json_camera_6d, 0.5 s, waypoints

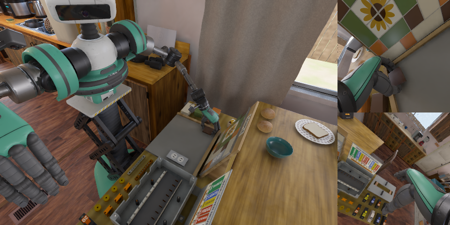R -223 89 295, -2 76 65, 85 36 -39, 96, tips 15 -12 123, 21 106 124, 4 106 125, -13 107 122, -28 104 102. L 230 98 1001, -2 75 66, -84 -37 40, 48, tips 15 -15 124, 24 -78 125, 6 -78 126, -10 -43 56, -22 -42 51. Base. Camera 1556, 2 -75 -66
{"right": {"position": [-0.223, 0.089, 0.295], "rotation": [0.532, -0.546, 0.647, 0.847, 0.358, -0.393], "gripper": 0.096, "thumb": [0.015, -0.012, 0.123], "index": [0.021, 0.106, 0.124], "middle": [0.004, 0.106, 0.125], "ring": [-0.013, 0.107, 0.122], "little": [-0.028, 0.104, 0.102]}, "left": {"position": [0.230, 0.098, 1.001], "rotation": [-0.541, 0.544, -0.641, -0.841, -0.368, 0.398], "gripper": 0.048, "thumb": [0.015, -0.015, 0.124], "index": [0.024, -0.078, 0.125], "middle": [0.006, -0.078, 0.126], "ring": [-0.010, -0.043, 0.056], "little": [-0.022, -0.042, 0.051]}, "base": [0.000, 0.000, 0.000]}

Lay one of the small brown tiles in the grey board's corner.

{"right": {"position": [-0.223, 0.089, 0.295], "rotation": [0.532, -0.546, 0.647, 0.847, 0.358, -0.393], "gripper": 0.096, "thumb": [0.015, -0.012, 0.123], "index": [0.021, 0.106, 0.124], "middle": [0.004, 0.106, 0.125], "ring": [-0.013, 0.107, 0.122], "little": [-0.028, 0.104, 0.102]}, "left": {"position": [0.232, 0.096, 1.001], "rotation": [-0.541, 0.548, -0.638, -0.841, -0.344, 0.417], "gripper": 0.053, "thumb": [0.015, -0.013, 0.124], "index": [0.024, -0.081, 0.125], "middle": [0.007, -0.081, 0.126], "ring": [-0.011, -0.042, 0.056], "little": [-0.021, -0.041, 0.051]}, "base": [0.000, 0.000, 0.000]}
